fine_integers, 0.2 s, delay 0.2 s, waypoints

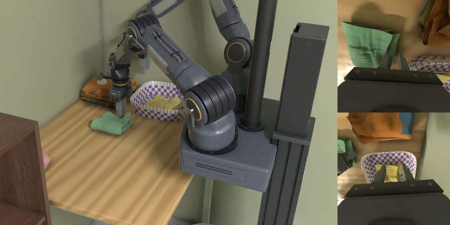R 506 -328 156, 0 0 -100, 6 -100 0, 44. L 520 -130 39, 0 -1 -100, 2 -100 1, 26. Base. Camera -210 1222 866, 32 -82 -48, -93 -38 3
50629,-32780,15637,-31374,-970,-30,4419,51993,-13032,3922,31340,283,-25,2569,0,0,0

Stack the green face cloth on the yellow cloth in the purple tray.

50659,-33127,15733,-31394,-1067,76,4419,52053,-13680,6663,31072,271,49,2569,3,0,1
